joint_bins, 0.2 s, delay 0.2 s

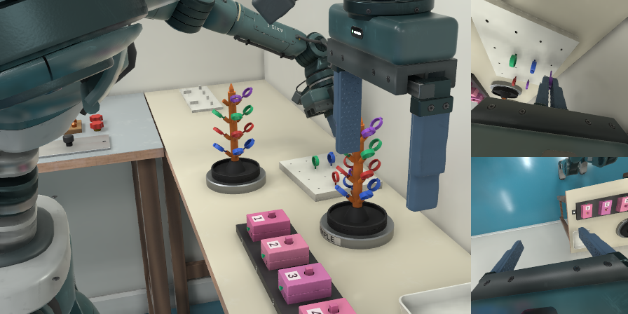R joints 1 102 14 126 -72 95 -142, 315 -362 324, 0 0 -100, 0 100 0, 110. L joints 76 32 -116 29 -28 63 78, 614 319 63, 15 -52 -84, 98 21 5, 6. Torso joints 478. Base. Camera 88 -767 515, 24 90 -37, 96 -27 -5

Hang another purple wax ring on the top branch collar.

127 128 127 128 127 127 128 255 155 159 122 184 110 111 140 0 130 128 128 128
